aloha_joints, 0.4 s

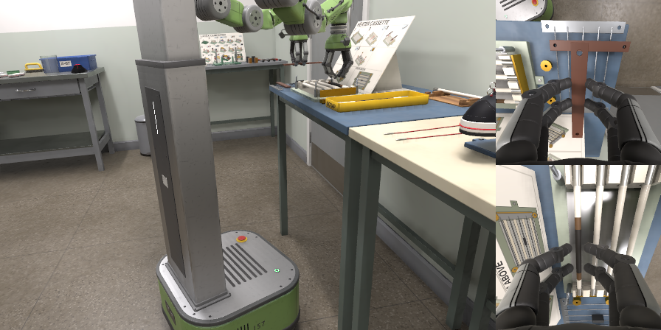R joints -25 26 26 54 130 134 -4, 564 28 892, 0 0 -100, -94 35 0, 16, tips 18 -17 146, 18 16 146, -18 16 146, -18 -16 147. L joints 11 19 42 48 53 -139 -69, 594 301 926, 1 0 -100, 36 93 0, 16, tips 18 16 146, 18 -16 146, -18 -16 146, -18 16 146. Torso joints 736. Base. Camera -446 -997 1055, 46 81 -35, 86 -51 -6
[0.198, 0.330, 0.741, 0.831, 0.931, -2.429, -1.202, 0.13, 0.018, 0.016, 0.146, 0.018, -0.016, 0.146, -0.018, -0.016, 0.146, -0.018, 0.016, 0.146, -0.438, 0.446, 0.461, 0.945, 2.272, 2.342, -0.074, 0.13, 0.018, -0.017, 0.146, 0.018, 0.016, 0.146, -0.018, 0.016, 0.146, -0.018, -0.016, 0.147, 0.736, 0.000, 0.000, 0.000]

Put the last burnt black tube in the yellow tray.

[0.198, 0.329, 0.742, 0.832, 0.932, -2.430, -1.201, 0.01, 0.018, -0.001, 0.139, 0.018, 0.007, 0.136, -0.018, 0.009, 0.135, -0.018, -0.009, 0.135, -0.440, 0.452, 0.386, 0.953, 2.344, 2.230, 0.011, 0.12, 0.018, -0.015, 0.146, 0.018, 0.015, 0.146, -0.018, 0.014, 0.146, -0.018, -0.013, 0.147, 0.736, 0.000, 0.000, 0.000]
